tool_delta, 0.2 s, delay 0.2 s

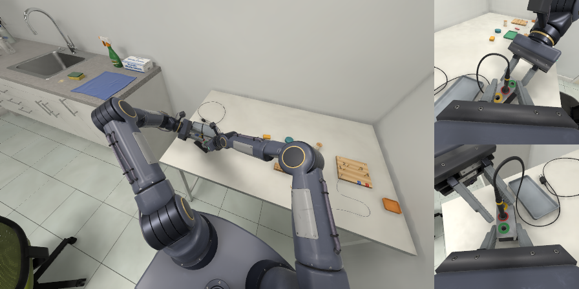R -56 671 545, -51 71 49, 70 1 71, 40. L -88 632 561, 86 50 -6, -6 0 -100, 40. Camera 735, 0 78 62, 100 0 0

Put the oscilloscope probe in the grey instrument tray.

R501500500500500500490 L500500502
